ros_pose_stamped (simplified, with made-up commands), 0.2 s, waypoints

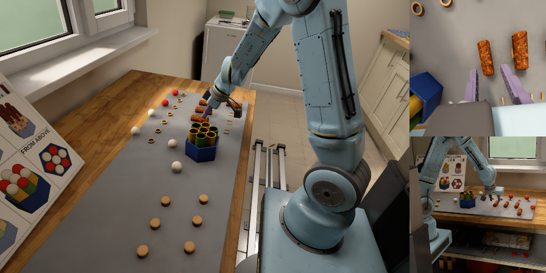R 432 -273 60, 43 -1 -90, 0 -100 1, 38. Base. Camera 291 450 495, 15 -80 -59, -97 -24 8
pose: {position: {x: 0.4321, y: -0.2733, z: 0.0597}, orientation: {x: 0.976, y: 0.002, z: 0.218, w: 0.004}}
gripper: {position: 0.0379}
base: {forward: 0.0000, left: 0.0000, turn_left: 0.000}

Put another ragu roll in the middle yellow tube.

pose: {position: {x: 0.4326, y: -0.2750, z: 0.0427}, orientation: {x: 0.977, y: 0.006, z: 0.215, w: 0.005}}
base: {forward: 0.0000, left: -0.0002, turn_left: 0.000}
